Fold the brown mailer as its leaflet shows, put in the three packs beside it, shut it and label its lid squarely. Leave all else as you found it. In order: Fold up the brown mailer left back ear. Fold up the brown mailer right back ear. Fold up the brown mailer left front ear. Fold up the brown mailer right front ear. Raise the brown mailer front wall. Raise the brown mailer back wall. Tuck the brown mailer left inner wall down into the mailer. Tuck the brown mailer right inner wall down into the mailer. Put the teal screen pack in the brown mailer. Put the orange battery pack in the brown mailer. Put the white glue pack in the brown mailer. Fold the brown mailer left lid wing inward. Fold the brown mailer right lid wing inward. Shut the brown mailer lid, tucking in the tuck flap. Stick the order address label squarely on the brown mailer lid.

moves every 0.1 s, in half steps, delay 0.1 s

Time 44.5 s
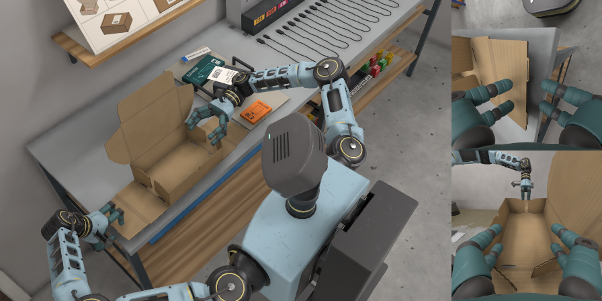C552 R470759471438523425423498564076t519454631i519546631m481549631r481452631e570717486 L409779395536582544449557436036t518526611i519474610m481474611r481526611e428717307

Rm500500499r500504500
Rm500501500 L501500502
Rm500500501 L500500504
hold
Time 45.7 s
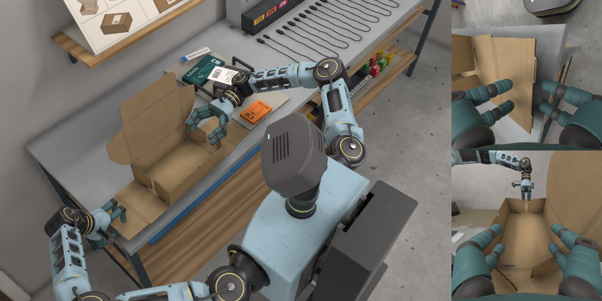C552 R470759471438523425423499564076t519454631i519546631m481545631r481455631e570717486 L413779400536582544448557436036t518526611i519474610m481474611r481526611e428717310

R475512471493498503500 L529464536
R465514460491498504500 L520440522
R464514458489500504500 L518418523504500499500
R474514472r500499500 L531402539510500492500
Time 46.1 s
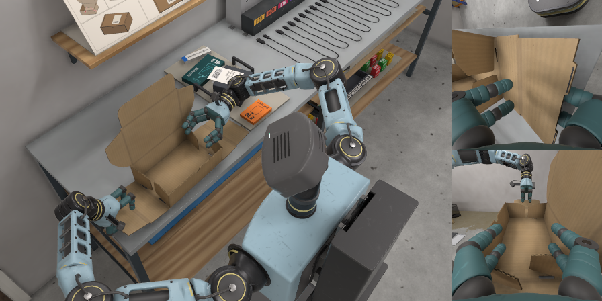C552 R466759466438520424422499563076t519454631i519546631m481545631r481456631e567717486 L417772405536582544448557436036t518526611i519474610m481474611r481526611e428714312

L544396556514500488500
L559402571516500487500
L567414581514502488500
L572438590512502491500
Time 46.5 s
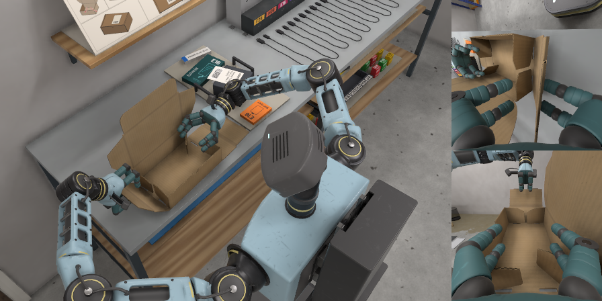C552 R464759464438518424423500563076t519454631i519546631m481548631r481455631e565718486 L426753417541575551453566441036t518526611i519474610m481474611r481526611e428708316

R502512499 L574464593505500496500
Rm500499500r500499500 L573496591497500503500e504470580
L571524586487500510500
Rm500498500 L558556569479500517500
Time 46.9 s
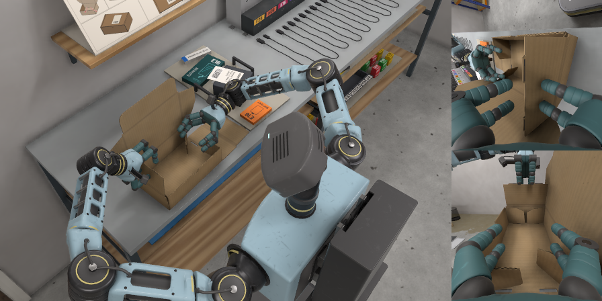C552 R463759464438518424423500563076t519454631i519546631m481548631r481454631e565718486 L439750432541576550452565441036t518526610i519474610m481474611r481526611e428703330

Rm500498500 L542576550476500520500
Rm500498500 L521574526478500520500
Rm500498500 L503552501
Rm500498500 L478498472504498499500t500501501r500501501
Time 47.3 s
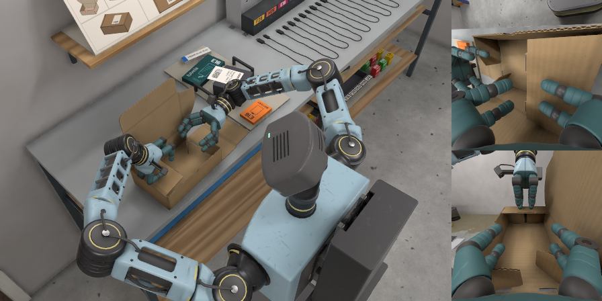C552 R464759464438518424423500563076t519454631i519546631m481547631r481454631e565718486 L444762438533586539446551433035t518526610i519474610m481474611r481526610e431701342

Rm500498500 L458452448521498483500
L440426425535500473500
L428426412539500469500
L421444400539500469500
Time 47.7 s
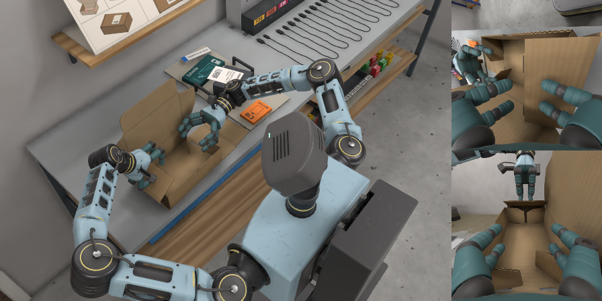C552 R464759464438518424423500563076t519454631i519546631m481545631r481454631e565718486 L436752428542574552453567442036t518526611i519474610m481474611r481526611e428706325

L415466396538500470500
Rr500499501 L414494392528502478500
Rm500500501 L415524396518502486500
L427560409
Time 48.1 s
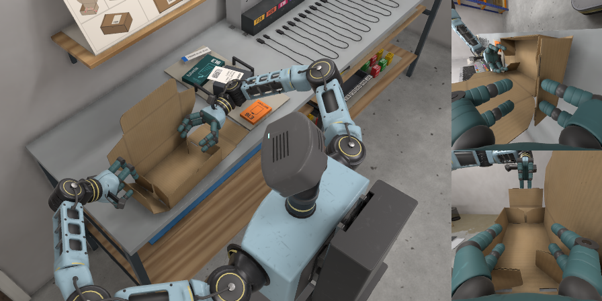C552 R464759464438518424423500563076t519454631i519546631m481546631r481453631e565718486 L421749411551557564464582456036t518527611i519474610m481474611r481527611e428715308

L446590429
L477612470499500498500e497532499
L512610514e494522517
Rr500501500 L548568561496500501500
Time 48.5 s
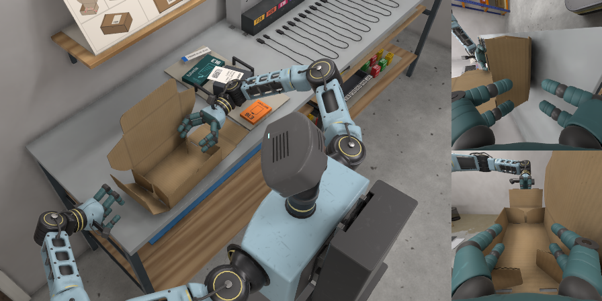C552 R463759464438518424423500563076t519454631i519546631m481547631r481453632e565718486 L416766404553555564465583457036t518527611i519474610m481474611r481527611e428721306

Rr500501499 L572518588493500505500
L584476602486500512500
Rm500498500 L584466602478500520500
L571476586469500525500
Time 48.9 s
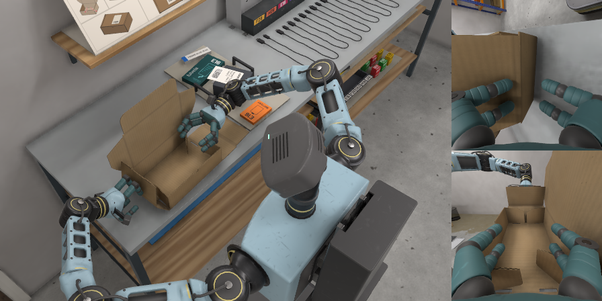C552 R463759464438518424423500563076t519454631i519546631m481547631r481454631e565719486 L428766419550563560460578451036t518527611i519474610m481474610r481527611e426717316

L554494565468498528500
L529504536478498520500i500499501m500499501
L515504516
L503502503
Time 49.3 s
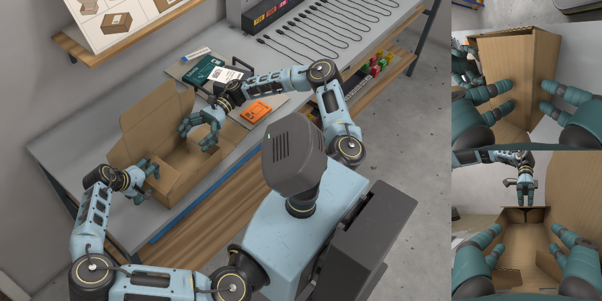C552 R464759464438518424423500563076t519454631i519546631m481546631r481454631e565719486 L435766427541576550452565441036t518527611i519474610m481474610r481527611e427709326

Lm500498502
hold
hold
L503512503487500510500m500499501
Rm500498501 L506522504474500521500
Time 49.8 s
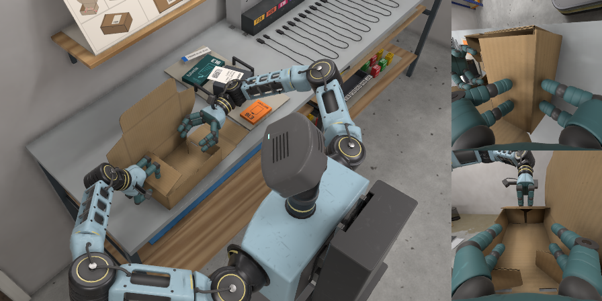C552 R464759464438518424423500563076t519454631i519546631m481546631r481454631e565719486 L435766427540576550452565441037t518527611i519474611m481473611r481527611e427709326

L506530504462500530500
L506536504461500531500
L503538503459500532500
Rr500499501 L501542502460500533500t500497498r500497498
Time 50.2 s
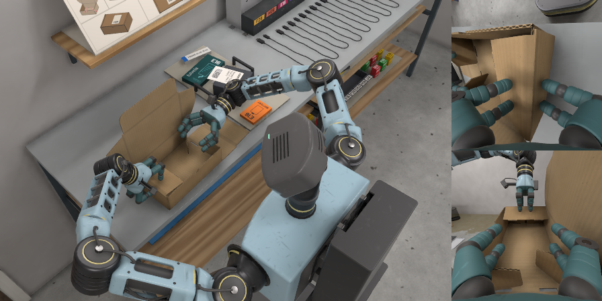C552 R464759464438518424423500563076t519454631i519546631m481546631r481454631e565719486 L435770427529589536444546431037t518527611i519474611m481473611r481527611e429703334

L500548500460500533500
L499554498461500533500t501500500r500497498
Rm500498500 L497544497469500525500t500498500i500505498m500505498r500497499
R501514497 L495528493479500517500t500493496i500513493m500514493r500490495
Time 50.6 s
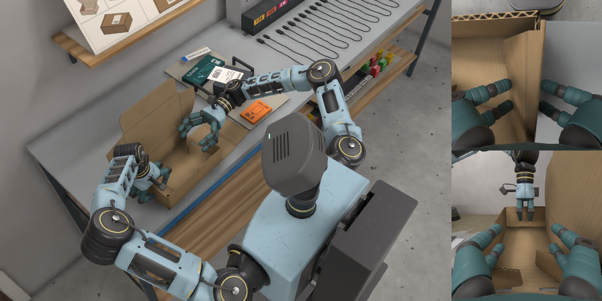C552 R464759464438518424423500563076t519454631i519546631m481546631r481453632e565718486 L435779427509599511438514423035t519525610i519473611m481473612r481524609e435698351

Rr500501500 L493512492489500511500t500488492i500519488m500520488r500483490
Rm500498500 L494504491t500489493i500516490m500517490r500484490
L496500495t500493496i500510495m500510495r500487493
L496498495i500508497
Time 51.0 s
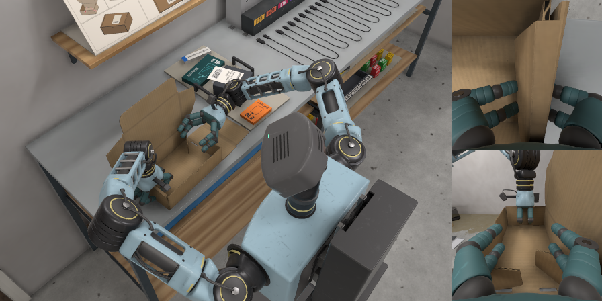C552 R464759464438518424423499563076t519454631i519546631m481546631r481453632e565719486 L434782426503600504437505422018t519518607i519484605m481484607r481518606e436697353

Rm500499500r500501499 L497496497503500497500i500505498m500506498
L497496497507500495500m500505498
hold
L499498498t500497497
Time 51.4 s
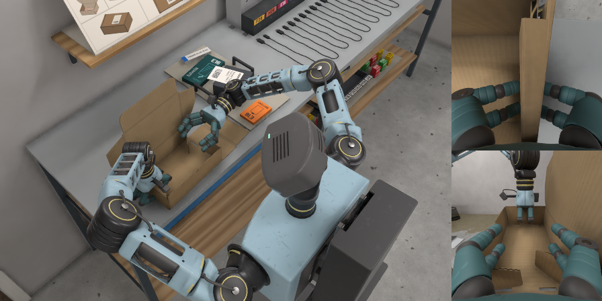C552 R464759464438518424423499563076t519454631i519546631m481545631r481455631e565718486 L433782425505600506438508422014t519516607i519486606m481486607r481515606e435698351

Rr500499500 Li500505497
Lm500506496
Rr500498501 Lr500492494
Rm500500501
hold
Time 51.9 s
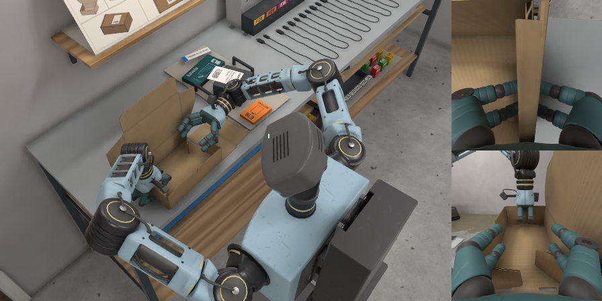C552 R464759464438518424423499563076t519454631i519546631m481546631r481454631e565718486 L433781425505600507438509422013t519516607i519486606m481486607r481514606e435698351

Rr500499500 L499498496
L498498494i500505498m500506497
Rm500499500
hold
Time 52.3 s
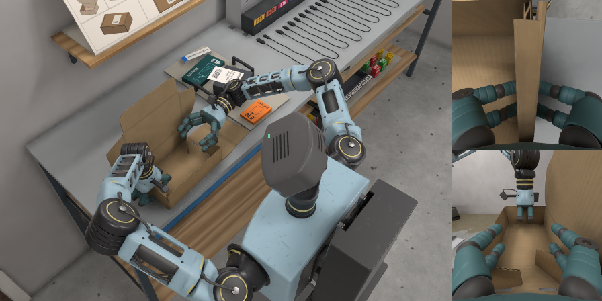C552 R464759464438518424423499563076t519454631i519546631m481546631r481454631e565718486 L433781425505600507438509422013t519516607i519486606m481485607r481514606e435697351

Rm500499500
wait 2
Rr500500499 L499498496501502497500
L499498496503502497500
hold
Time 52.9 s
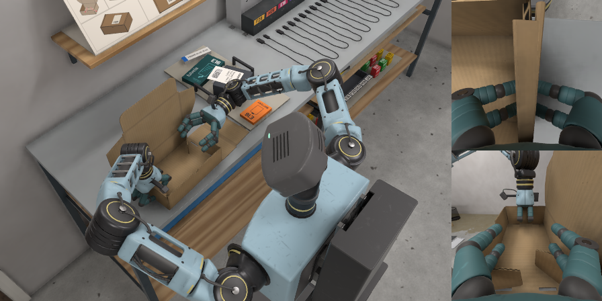C552 R464759464438518424423499563076t519454631i519546631m481546631r481454631e565718486 L433781425506600507437509423013t519515606i519486607m481486607r481514606e435698350

Rr500499500 L499498496502500499500
hold
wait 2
Rr500499500
hold
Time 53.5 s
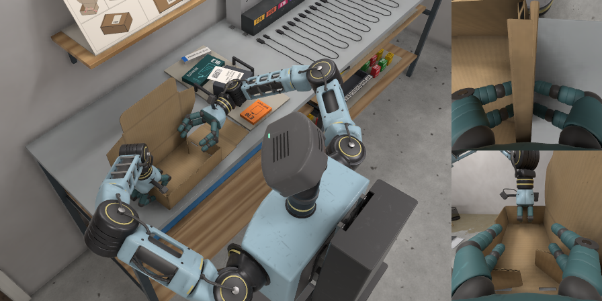C552 R464759464438518424423499563076t519454631i519546631m481546631r481454631e565718486 L433781425507599508437510423013t519515606i519486607m481486608r481514606e435698350

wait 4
Rr500498501 L499500498512500491500
Rm500500499 L499500498523500482500
L499498498533500474500
L499496498535500473500
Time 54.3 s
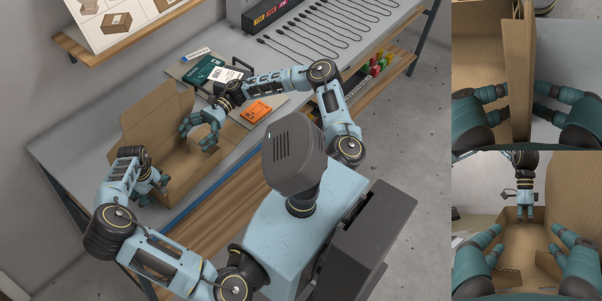C552 R464759464438518424423499563076t519454631i519546631m481546631r481453631e565718486 L434781425511599512438516423013t519515606i519486607m481486608r481513605e433699347

L499496498525500481500
Rr500500499 Li500508493m500507493r500495497
Rm500501501
Rr500501499 Li500507493
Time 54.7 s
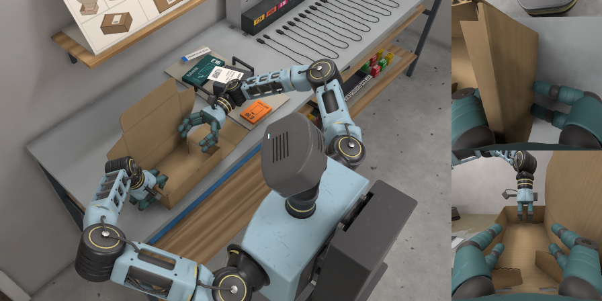C552 R464759464438518424423499563076t519454631i519546631m481546630r481453631e565718486 L434781426522594527441535427012t519515606i519487607m481487607r481512604e430704339

Li500506494m500505495
Li500505495m500505496
Rr500499500 Li500504497m500504498
L497496499509502494500t500500498i500501498m500501499r500497498
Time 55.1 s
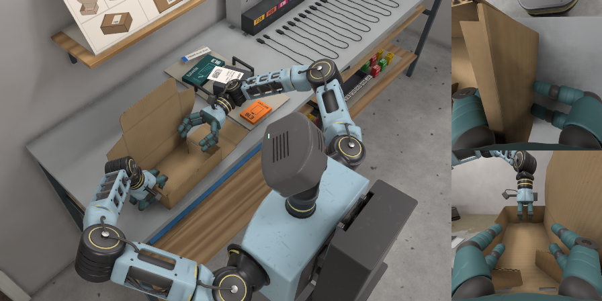C552 R464759464438518424423499563076t519454631i519546631m481546631r481455631e565718486 L434781426522594527441535427010t519515606i519488606m481488606r481513604e430704339

L498496501521502483500t500501499i500499499m500499500r500499499
L498500501528502478500t500502500i500499500r500501501
L497510499525500481500t500493498i500507497m500505496r500493498
L497518497515500490500t500493498i500507497r500493498
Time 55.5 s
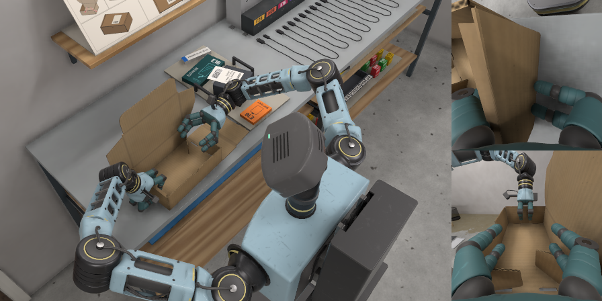C552 R464759464438518424423499563076t519454631i519546631m481546631r481454631e565719486 L434781426530588536444547432014t519516607i519486606m481486607r481514605e428707335

L499522496t500495499i500506497m500505497r500494499
R498500501500500500500m500499501 L498500501498500501500
Rr500498501
hold
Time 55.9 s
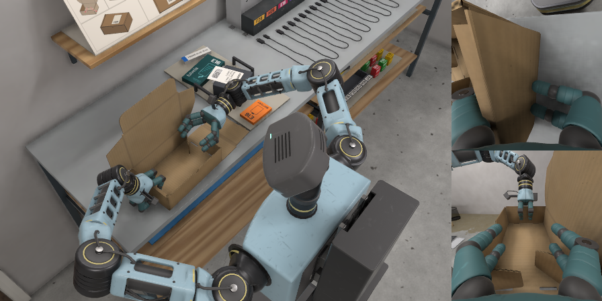C552 R464759464438519424423499563076t519454631i519546631m481546632r481454631e565718486 L434780426529588537444547431011t519514607i519487607m481486607r481513606e428708334

L503502501
hold
Rr500501500 L504502499505500496500
Rm500500499
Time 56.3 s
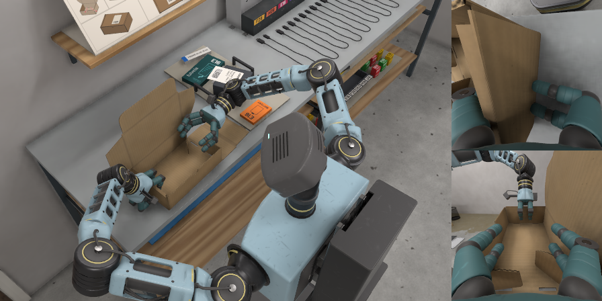C552 R463759464438519424423499563076t519454631i519546631m481546632r481452632e565718486 L434780426530588538445548432011t519514607i519487607m481486607r481513606e427708333

L506504500506502493500t500497498i500505497m500504497
Rr500502499 L506510498508502493500
L506518498510500492500r500495498
L506524498
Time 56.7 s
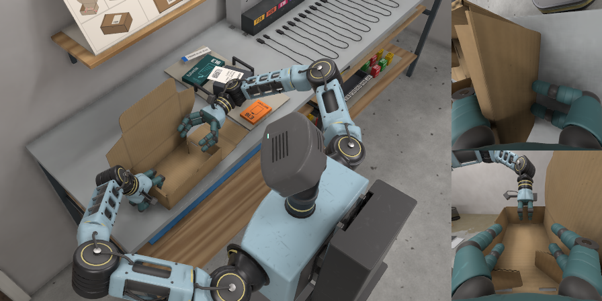C552 R464759464438518424423499563076t519454631i519546631m481546631r481454631e565718486 L434780426532586540446551433011t519514607i519486607m481486607r481513605e427709332

L506528498
L506530498
Lt500498500i500504498m500503498r500497500
Lt500500501i500501500m500500499r500500502
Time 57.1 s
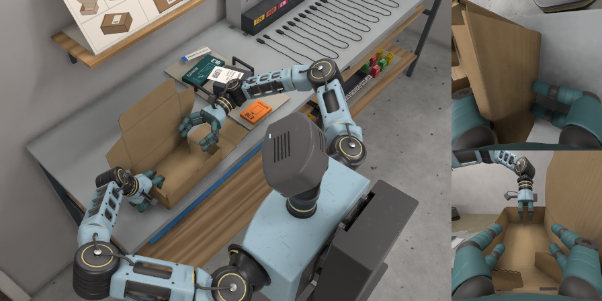C552 R464759464438518424423499563076t519454631i519546631m481546631r481455631e565718486 L434781426531586540446551433011t519514606i519486607m481485607r481513605e427710332

hold
Rr500500501
R497506499
R499512498 L504530499
R499518498498498501500 L503532497
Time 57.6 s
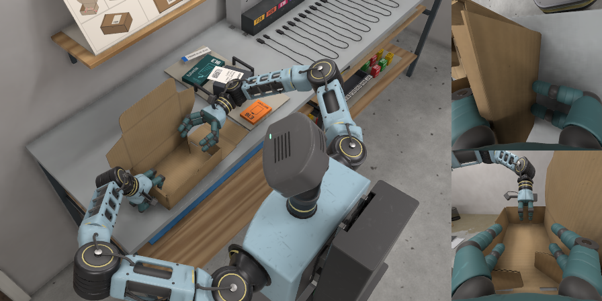C552 R464759464438518424423499563076t519454631i519546631m481546631r481454631e565718486 L434781426532586540446551433013t519514607i519485608m481484607r481513605e427710332

hold
hold
Rm500499501 L504532499
Rr500499500
hold
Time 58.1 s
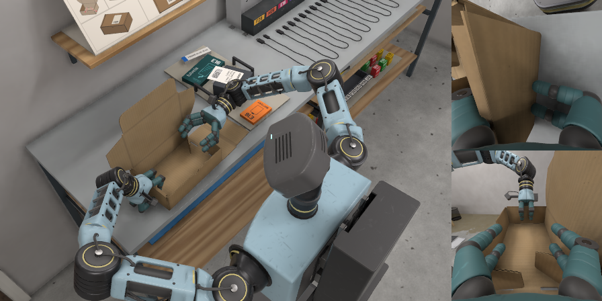C552 R464759464438518424422500563076t519454631i519546631m481547631r481455632e564719486 L434781426532586540446551433013t519514607i519484608m481484607r481513605e427710332

hold
hold
Rr500499499 Lm500502500
Rm500498500
L501530497
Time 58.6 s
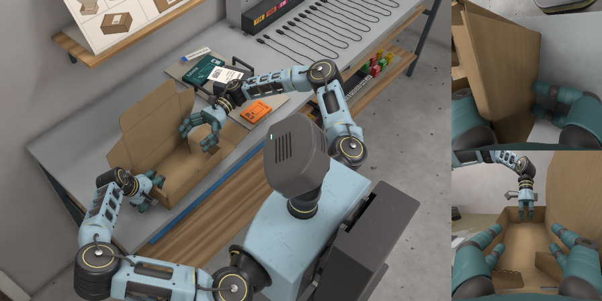C552 R464759464438518424422500563076t519454631i519546631m481546631r481455631e565719486 L434781426532586540446551433013t519514607i519484608m481484607r481513605e427710332

hold
Rr500498500
R497516499
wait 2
L502528499503502497500i500501500m500501500r500500501
L502526499501502497500t500500501r500500502
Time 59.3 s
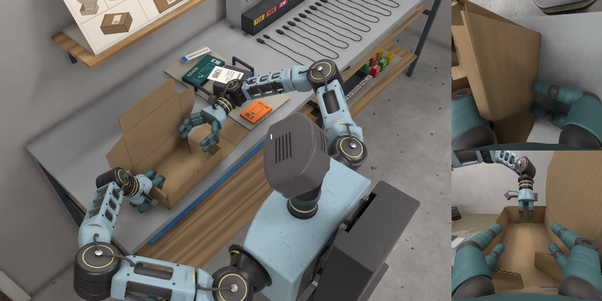C552 R464759464438518424422500563076t519454631i519546631m481546631r481454631e565719486 L434781426532586540446551433013t519514607i519485608m481484607r481513606e427710332

L501526497499502498500i500503499m500503500r500499501
Rm500500499 L501526497500500500500
Rm500501500 Lt500499500
Rm500501500r500499501
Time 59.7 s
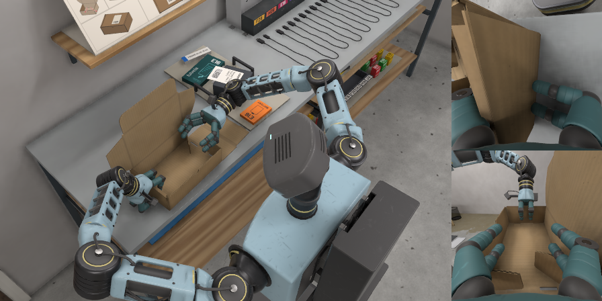C552 R464759464438518424422500563076t519454631i519546631m481545631r481453631e565719486 L434781426531587539445550433013t519514607i519485608m481484608r481514606e427709333

L501528497m500502499
Rr500500501 L501530497
hold
hold
